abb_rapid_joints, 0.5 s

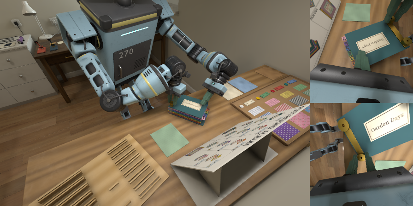R joints 74 9 -58 99 54 -116 156, 436 -17 76, -1 -1 -100, 100 9 -1, 22. L joints 67 25 -39 79 -96 84 -75, 549 99 67, -5 -69 -72, -95 24 -17, 0. Torso joints 457. Base. Camera 803 -449 600, -55 47 -69, 67 74 -3
T_ROB_R: MoveAbsJ [73.6,8.9,-58.4,98.7,54.3,-115.7,156.1], vmax, fine, tool0;
T_ROB_R: g_MoveTo 22.3;
T_ROB_L: MoveAbsJ [66.5,24.7,-38.5,79.0,-96.3,84.2,-75.3], vmax, fine, tool0;
T_ROB_L: g_MoveTo 0.0;
Set_torso [457.2];
Set_base [0.0,0.0,0.0];

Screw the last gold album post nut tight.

T_ROB_R: MoveAbsJ [88.6,14.9,-76.3,98.6,70.5,-100.9,115.7], vmax, fine, tool0;
T_ROB_R: g_MoveTo 37.3;
T_ROB_L: MoveAbsJ [66.5,24.7,-38.7,78.9,-96.5,84.4,-75.3], vmax, fine, tool0;
